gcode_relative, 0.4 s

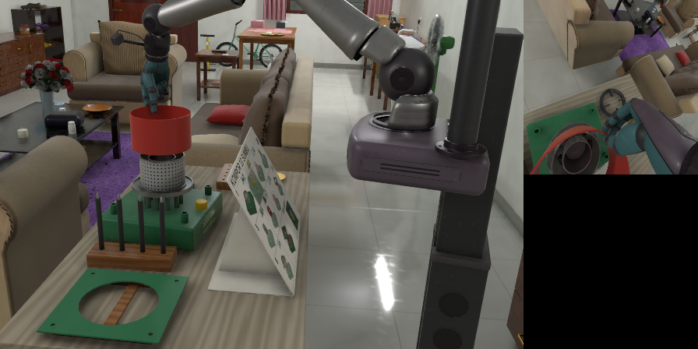R 714 -93 313, -25 26 -93, 62 -69 -36, 0, tips 15 40 124, 24 52 125, 5 53 125, -11 43 56, -22 42 51. Base. Camera -3 1185 666, 28 -89 -35, -95 -31 3

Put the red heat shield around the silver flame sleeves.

G91 G1 X-0.5 Y0.0 Z-1.9
